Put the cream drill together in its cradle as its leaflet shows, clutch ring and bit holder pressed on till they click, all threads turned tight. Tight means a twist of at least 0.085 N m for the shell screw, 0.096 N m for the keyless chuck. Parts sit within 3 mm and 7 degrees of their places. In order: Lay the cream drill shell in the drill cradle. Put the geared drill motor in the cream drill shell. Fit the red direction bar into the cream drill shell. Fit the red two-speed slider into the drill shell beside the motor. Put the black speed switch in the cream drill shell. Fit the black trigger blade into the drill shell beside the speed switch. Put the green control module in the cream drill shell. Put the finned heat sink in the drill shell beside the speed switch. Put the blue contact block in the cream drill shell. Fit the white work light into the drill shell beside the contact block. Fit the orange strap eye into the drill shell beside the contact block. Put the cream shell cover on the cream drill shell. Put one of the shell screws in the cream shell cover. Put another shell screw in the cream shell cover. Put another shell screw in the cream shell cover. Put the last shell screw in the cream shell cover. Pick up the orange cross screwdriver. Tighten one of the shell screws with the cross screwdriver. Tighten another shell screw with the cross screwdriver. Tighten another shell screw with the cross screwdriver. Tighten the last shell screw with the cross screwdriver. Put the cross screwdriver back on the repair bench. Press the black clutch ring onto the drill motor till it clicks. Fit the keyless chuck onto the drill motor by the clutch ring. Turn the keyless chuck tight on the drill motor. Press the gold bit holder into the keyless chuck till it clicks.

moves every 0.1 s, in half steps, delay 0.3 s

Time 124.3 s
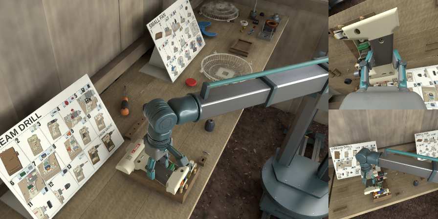C542 R506702400500600500433500426048e528647411

R541506575
R530514557
R516526532
R506534513
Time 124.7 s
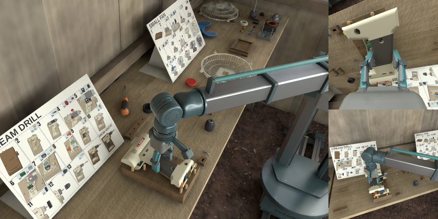C542 R511702408499600500434500425048e532647417

R501530504
R500522500
hold
hold
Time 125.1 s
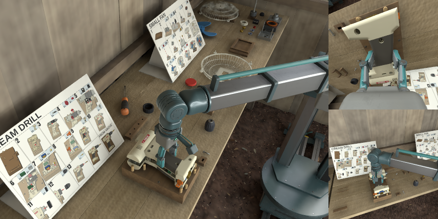C542 R514706414499600500434500425048e537650424

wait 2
R500502500
R500504500
R500508500
R500510500
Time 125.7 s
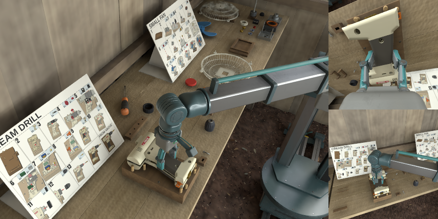C542 R514708414499600500434500425048e537653424

R500510500
hold
hold
hold
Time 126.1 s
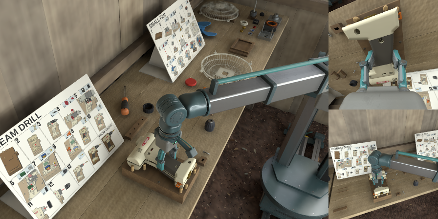C542 R514709414500600500434500425048e537653424

hold
R500500500
hold
hold
